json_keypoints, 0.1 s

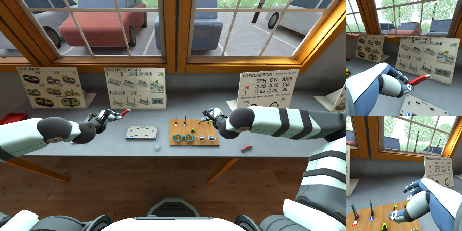R 524 -166 199, 47 46 -75, 76 -64 9, 38, tips 13 5 105, 13 74 105, 5 37 62, -8 34 56. L 501 263 219, 52 -51 -69, -70 -71 0, 0, tips 14 -31 105, 15 -45 106, 5 -37 54, -8 -36 48. Base. Head 0 49. Camera 133 1 647, 66 0 -75, 0 -100 0
{"right": {"points": [467.6, -221.1, 289.4, 502.1, -147.3, 196.6, 546.3, -184.4, 201.6], "thumb": [12.6, 5.0, 104.5], "index": [12.6, 74.3, 105.2], "middle": [5.2, 36.7, 62.3], "ring": [-8.1, 33.9, 55.6]}, "left": {"points": [438.6, 324.5, 301.3, 493.5, 255.7, 219.1, 507.6, 269.9, 219.0], "thumb": [14.0, -31.5, 104.6], "index": [14.7, -44.7, 105.9], "middle": [5.5, -37.5, 53.9], "ring": [-8.3, -35.8, 47.8]}, "base": [0.0, 0.0, 0.000], "head": [-0.001, 0.850]}

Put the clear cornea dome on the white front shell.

{"right": {"points": [457.8, -171.0, 291.2, 492.9, -98.6, 198.5, 533.5, -130.3, 203.6], "thumb": [12.6, 10.7, 104.5], "index": [12.6, 68.6, 105.3], "middle": [5.2, 36.7, 61.3], "ring": [-8.1, 34.4, 55.0]}, "left": {"points": [437.6, 324.1, 301.9, 492.5, 255.2, 219.8, 506.8, 269.7, 219.8], "thumb": [15.2, -38.8, 102.4], "index": [15.6, -36.8, 103.1], "middle": [5.5, -37.5, 53.8], "ring": [-8.2, -35.8, 47.7]}, "base": [-0.1, 0.0, 0.000]}
